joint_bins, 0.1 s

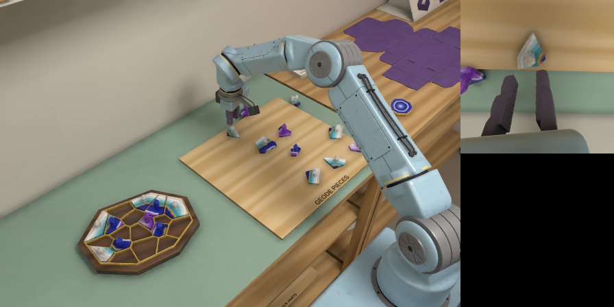R joints 17 56 23 67 -42 72 -27, 707 -75 70, 1 -1 -100, -24 97 -1, 24. Torso joints 497. Base. Camera -28 636 884, 53 -51 -68, -70 -72 0

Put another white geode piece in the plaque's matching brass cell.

128 129 128 127 128 130 126 85 128 128 128 128
